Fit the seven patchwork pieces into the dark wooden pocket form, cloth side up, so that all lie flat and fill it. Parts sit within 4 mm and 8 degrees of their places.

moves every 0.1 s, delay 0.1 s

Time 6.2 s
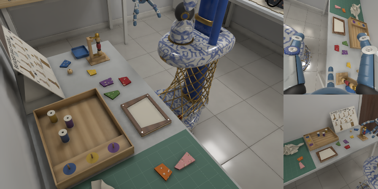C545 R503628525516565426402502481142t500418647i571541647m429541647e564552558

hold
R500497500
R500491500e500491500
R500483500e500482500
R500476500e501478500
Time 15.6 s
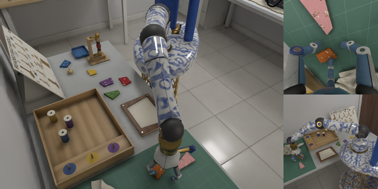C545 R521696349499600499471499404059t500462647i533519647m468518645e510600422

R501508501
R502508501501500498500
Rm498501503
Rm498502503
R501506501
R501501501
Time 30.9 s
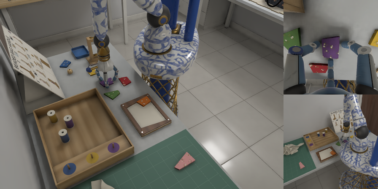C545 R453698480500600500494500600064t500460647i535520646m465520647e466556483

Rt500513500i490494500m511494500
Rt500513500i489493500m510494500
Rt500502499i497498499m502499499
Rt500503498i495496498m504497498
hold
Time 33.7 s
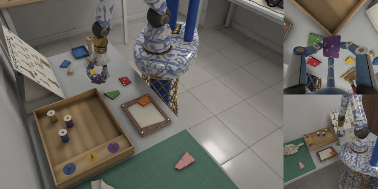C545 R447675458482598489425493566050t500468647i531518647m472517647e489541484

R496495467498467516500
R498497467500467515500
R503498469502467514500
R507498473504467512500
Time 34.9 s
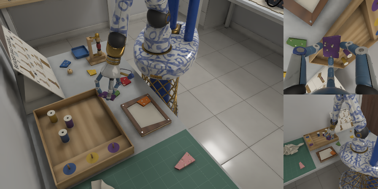C545 R464673429480594474439467428050t500468647i531518647m472517647e496542475

R534506495515468495500
R535509495515467495500e471512499
R535513496514466495500
R533518498512466495500
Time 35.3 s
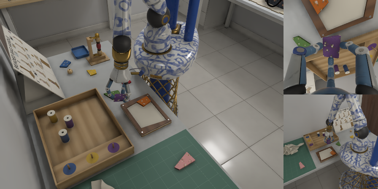C545 R479677428494599490479489403050t500468647i531518647m472517647e485546475

R528523499508470497500
R520525499504477498500
R512521500502487499500
R505515501501495499500
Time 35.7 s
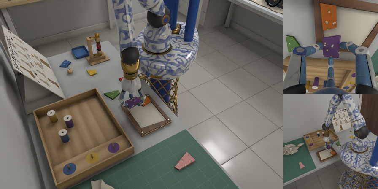C545 R489686427500600500519500402050t500468647i531518647m472517647e481553465

R501507501
hold
R500500500
hold
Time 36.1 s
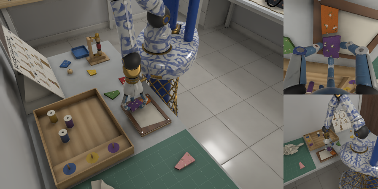C545 R490689428500600500520500402050t500468647i531518647m472517647e481554464

hold
hold
R500503501500500501500
R499507502
R500509501
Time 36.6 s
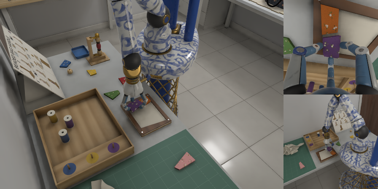C545 R490690428499600500520500402050t500468647i531518647m472517647e481555462

R499509501
R500506500
R500503500
hold
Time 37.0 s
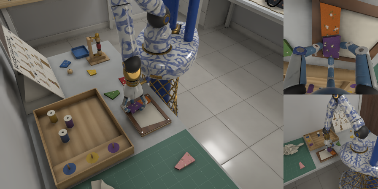C545 R489693428499600500520500402050t500468647i531518647m472517647e481557460

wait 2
Rt500502499i497498499m502499499
Rt500499500i499500500m501500500
Ri501501500m499500500
Rt500498500i502501500m498501500
Rt500498500i503501500
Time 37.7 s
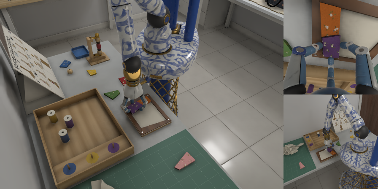C545 R490693428499600500520500402053t500467647i531519647m471517647e482557459

Rt500497500i503501500m497502500
Rt500495500i503502500m496502500
Ri501501500
hold
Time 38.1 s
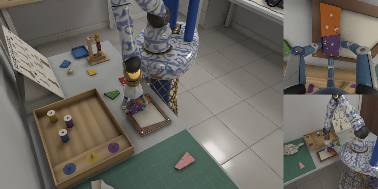C545 R490693428499600500520500402060t500462647i534520647m468519647e482557459

Ri499499500
hold
hold
R501501501501500505500
R502502502503500509500
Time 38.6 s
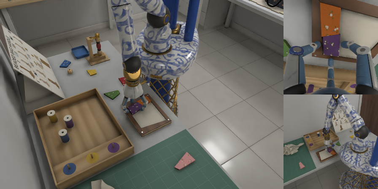C545 R489694428497600500520501402062t500461647i534520647m466519647e484556458

R500501502502500507500
R496500502
R496500502
hold
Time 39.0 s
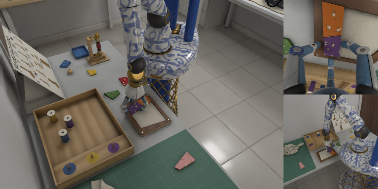C545 R489694429491600502520504402062t500461647i534520647m466519647e489556455

R501498500
R501495499500500499500
R500492499499500495500
R498490500497500492500
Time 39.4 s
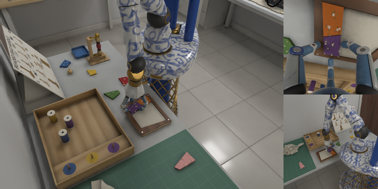C545 R489692429494600502520503402062t500461647i534520647m466519647e486555458

R497492501
hold
R501500499500499499500
hold
